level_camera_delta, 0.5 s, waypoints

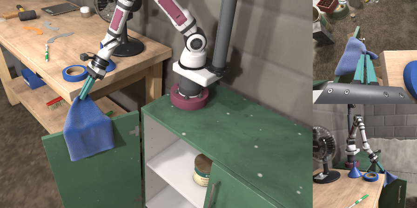R -294 656 921, -49 78 -38, -61 1 80, 5. Camera 1540, 1 60 80, 100 -1 0

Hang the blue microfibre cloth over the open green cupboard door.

R501587501501501500495
